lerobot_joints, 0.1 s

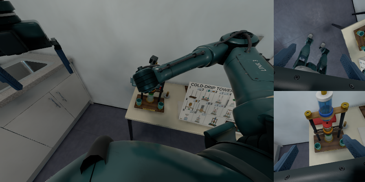R joints 101 40 -104 134 48 -105 119, 441 -190 362, 68 -35 -65, -46 -89 0, 110. L joints 121 40 -89 104 -61 104 -93, 389 152 513, 0 0 -100, 33 -94 0, 110. Torso joints 475. Base. Head -18 45. Camera 107 -26 665, 67 -22 -71, -32 -95 0
{"right_j1.pos": 101.0, "right_j2.pos": 39.7, "right_j3.pos": -104.1, "right_j4.pos": 134.2, "right_j5.pos": 48.4, "right_j6.pos": -105.1, "right_j7.pos": 119.3, "right_grip.pos": 100, "left_j1.pos": 121.4, "left_j2.pos": 40.3, "left_j3.pos": -89.1, "left_j4.pos": 104.3, "left_j5.pos": -61.1, "left_j6.pos": 103.6, "left_j7.pos": -92.6, "left_grip.pos": 100, "t1.pos": 475.0, "forward.pos": 0.0, "left.pos": 0.0, "turn_left.pos": 0.0, "pan.pos": -18.4, "tilt.pos": 45.0}

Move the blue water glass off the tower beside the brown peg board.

{"right_j1.pos": 101.0, "right_j2.pos": 39.8, "right_j3.pos": -104.2, "right_j4.pos": 134.2, "right_j5.pos": 48.4, "right_j6.pos": -105.1, "right_j7.pos": 119.3, "right_grip.pos": 100, "left_j1.pos": 121.4, "left_j2.pos": 40.2, "left_j3.pos": -89.1, "left_j4.pos": 104.3, "left_j5.pos": -61.1, "left_j6.pos": 103.7, "left_j7.pos": -92.6, "left_grip.pos": 100, "t1.pos": 475.1, "forward.pos": -9.5, "left.pos": -32.1, "turn_left.pos": 2.7, "pan.pos": -18.5, "tilt.pos": 44.9}
